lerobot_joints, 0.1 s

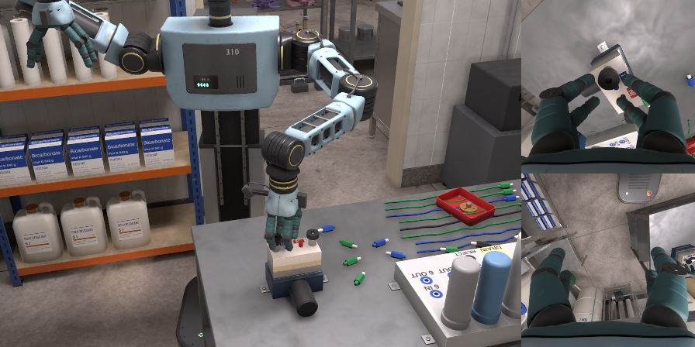R joints 167 58 -130 96 -51 116 123, 363 -331 490, 0 0 -100, 0 100 0, 112, tips 19 -66 131, 19 66 131, -19 66 131, -19 -66 131. L joints 83 29 -85 69 -97 89 -156, 575 171 147, 0 1 -100, -96 27 0, 36, tips 19 26 131, 19 -26 131, -19 -20 130, -19 20 130. Torso joints 770. Base. Camera 1599 171 908, -86 -4 -50, -3 100 -2
{"right_j1.pos": 167.3, "right_j2.pos": 58.0, "right_j3.pos": -130.2, "right_j4.pos": 96.1, "right_j5.pos": -51.2, "right_j6.pos": 115.5, "right_j7.pos": 123.1, "right_grip.pos": 100, "right_thumb_x.pos": 18.6, "right_thumb_y.pos": -65.9, "right_thumb_z.pos": 131.1, "right_index_x.pos": 18.6, "right_index_y.pos": 65.7, "right_index_z.pos": 131.2, "right_middle_x.pos": -18.6, "right_middle_y.pos": 65.7, "right_middle_z.pos": 131.2, "right_ring_x.pos": -18.6, "right_ring_y.pos": -65.7, "right_ring_z.pos": 131.2, "left_j1.pos": 82.5, "left_j2.pos": 29.0, "left_j3.pos": -85.1, "left_j4.pos": 69.1, "left_j5.pos": -96.8, "left_j6.pos": 89.1, "left_j7.pos": -155.5, "left_grip.pos": 32, "left_thumb_x.pos": 18.8, "left_thumb_y.pos": 26.4, "left_thumb_z.pos": 130.6, "left_index_x.pos": 18.6, "left_index_y.pos": -25.7, "left_index_z.pos": 131.1, "left_middle_x.pos": -18.6, "left_middle_y.pos": -20.5, "left_middle_z.pos": 130.1, "left_ring_x.pos": -18.6, "left_ring_y.pos": 20.4, "left_ring_z.pos": 129.9, "t1.pos": 770.3, "forward.pos": 0.0, "left.pos": 0.0, "turn_left.pos": 0.0}

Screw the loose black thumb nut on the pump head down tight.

{"right_j1.pos": 167.3, "right_j2.pos": 58.0, "right_j3.pos": -130.2, "right_j4.pos": 96.1, "right_j5.pos": -51.2, "right_j6.pos": 115.5, "right_j7.pos": 123.1, "right_grip.pos": 100, "right_thumb_x.pos": 18.6, "right_thumb_y.pos": -65.8, "right_thumb_z.pos": 131.2, "right_index_x.pos": 18.6, "right_index_y.pos": 65.7, "right_index_z.pos": 131.2, "right_middle_x.pos": -18.6, "right_middle_y.pos": 65.7, "right_middle_z.pos": 131.2, "right_ring_x.pos": -18.6, "right_ring_y.pos": -65.7, "right_ring_z.pos": 131.2, "left_j1.pos": 82.3, "left_j2.pos": 29.9, "left_j3.pos": -84.7, "left_j4.pos": 70.5, "left_j5.pos": -96.8, "left_j6.pos": 88.8, "left_j7.pos": -149.1, "left_grip.pos": 31, "left_thumb_x.pos": 18.8, "left_thumb_y.pos": 25.0, "left_thumb_z.pos": 130.5, "left_index_x.pos": 18.6, "left_index_y.pos": -24.9, "left_index_z.pos": 131.0, "left_middle_x.pos": -18.6, "left_middle_y.pos": -23.4, "left_middle_z.pos": 130.9, "left_ring_x.pos": -18.6, "left_ring_y.pos": 24.3, "left_ring_z.pos": 130.9, "t1.pos": 770.3, "forward.pos": 0.0, "left.pos": 0.1, "turn_left.pos": 0.0}
